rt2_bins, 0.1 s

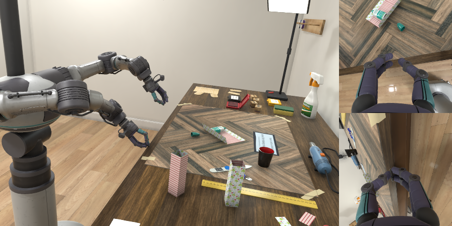R 397 108 766, 77 0 -64, -64 0 -77, 0, tips 0 -12 95, 8 -1 95, -8 -1 95. L 413 277 881, 64 5 -76, -21 -95 -24, 8, tips 0 10 96, 8 -9 97, -8 -9 97. Camera 664 -774 1226, -20 92 -34, 97 23 7

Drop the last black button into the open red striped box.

0 128 128 129 128 128 128 255 128 128 128 128 128 128 128 128 128 128 128 128 128 128 128 231 128 128 128 128 128 128 128 128 128
